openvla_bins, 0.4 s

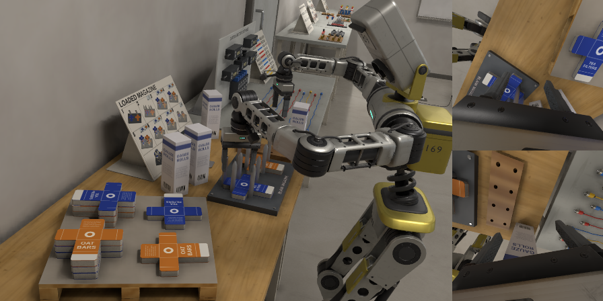R 223 -173 1929, -9 91 40, -23 -41 88, 110. L 35 50 1382, -9 90 42, -99 -3 -15, 72. Base. Camera 771, 9 -91 -40

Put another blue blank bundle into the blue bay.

128 128 128 128 128 128 254 112 134 115 139 75 106 166 128 128 128
